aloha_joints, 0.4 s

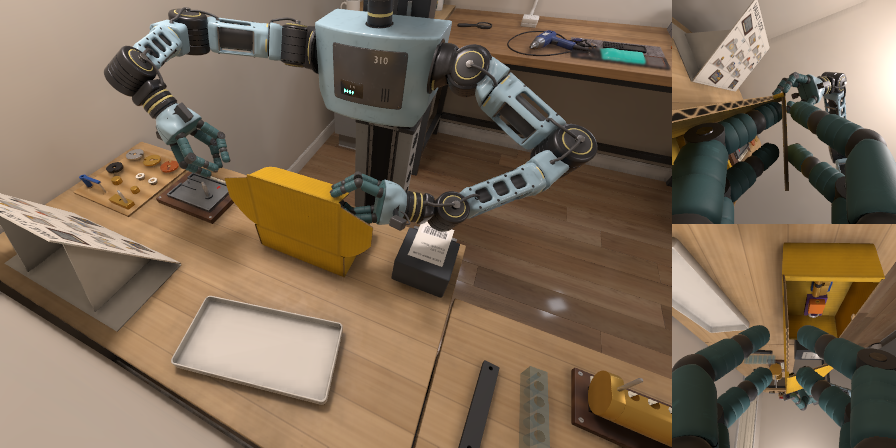R joints 113 58 -106 88 -44 73 25, 515 -189 233, 3 64 -77, -100 1 -3, 19, tips 19 -18 131, 19 17 131, -19 18 131, -19 -17 131. L joints 38 66 -54 114 2 30 -135, 483 86 218, 34 -93 14, -37 0 93, 4, tips 19 12 131, 19 -8 130, -19 -11 131, -19 9 130. Torso joints 681. Base. Camera 892 295 647, -59 -31 -74, -43 90 -3
[0.656, 1.144, -0.950, 1.982, 0.033, 0.523, -2.352, 0.04, 0.019, 0.012, 0.131, 0.019, -0.008, 0.130, -0.019, -0.011, 0.131, -0.019, 0.009, 0.130, 1.966, 1.010, -1.848, 1.542, -0.764, 1.280, 0.433, 0.17, 0.019, -0.018, 0.131, 0.019, 0.017, 0.131, -0.019, 0.018, 0.131, -0.019, -0.017, 0.131, 0.681, 0.000, 0.000, 0.000]

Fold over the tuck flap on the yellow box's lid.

[0.809, 1.218, -1.067, 2.046, 0.000, 0.439, -2.025, 0.07, 0.019, 0.012, 0.131, 0.019, -0.012, 0.131, -0.019, -0.012, 0.131, -0.019, 0.002, 0.126, 1.966, 1.007, -1.847, 1.540, -0.763, 1.280, 0.433, 0.17, 0.019, -0.018, 0.131, 0.019, 0.018, 0.131, -0.019, 0.018, 0.131, -0.019, -0.018, 0.131, 0.681, 0.000, 0.000, 0.000]
